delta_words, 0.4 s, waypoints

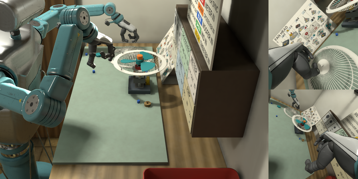R -109 526 980, 0 100 0, 71 0 71, 40, tips 15 9 115, 15 84 117, 6 44 74. L -17 765 1677, 7 100 -1, -98 7 17, 8, tips 17 -30 107, 18 -64 108, 6 -43 74. Base. Camera 1671, 0 54 84, 100 -1 0

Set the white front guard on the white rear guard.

R right 0 close 1t500500500m500500500 L down 5 near 1 tipaway 0 open 1t500500500i500500500m500500501 B500500500
